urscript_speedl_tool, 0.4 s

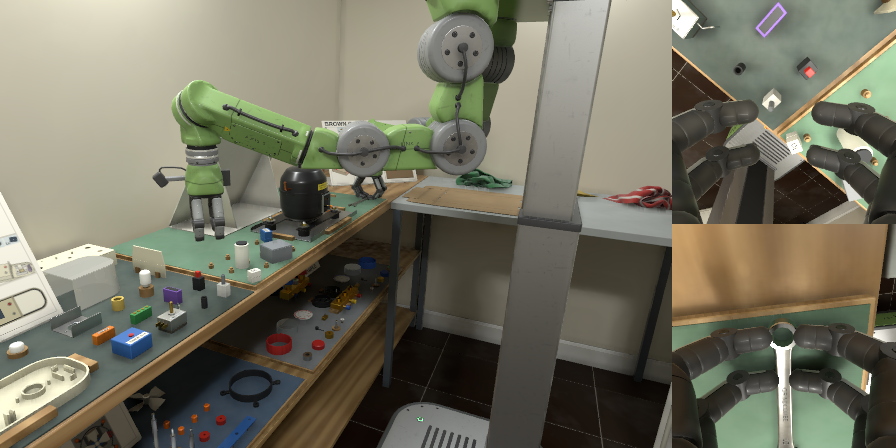R 133 419 1691, 0 100 0, 86 0 -50, 13, tips 18 -15 130, 18 14 130, -18 11 129, -18 -12 129. L -248 300 871, 0 100 3, -35 -3 94, 35, tips 18 26 131, 18 -25 131, -18 -26 131, -18 25 130. Base. Camera 1248, 1 29 96, 100 -2 0

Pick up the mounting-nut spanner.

speedl(in_tool([-0.032, -0.012, -0.048, 0.02, 0.01, -0.11]), a=5) # right
rq_move(255) # right
set_thumb([0.000, 0.000, 0.000]) # right
set_index([0.000, 0.000, 0.000]) # right
set_middle([0.000, 0.000, 0.000]) # right
set_ring([0.000, 0.000, 0.000]) # right
speedl(in_tool([0.000, 0.001, 0.000, 0.00, 0.00, 0.00]), a=5) # left
rq_move(183) # left
set_thumb([0.000, 0.000, 0.000]) # left
set_index([0.000, 0.000, 0.000]) # left
set_middle([0.000, 0.000, 0.000]) # left
set_ring([0.000, 0.000, 0.000]) # left
set_base([0.000, 0.000, 0.000])
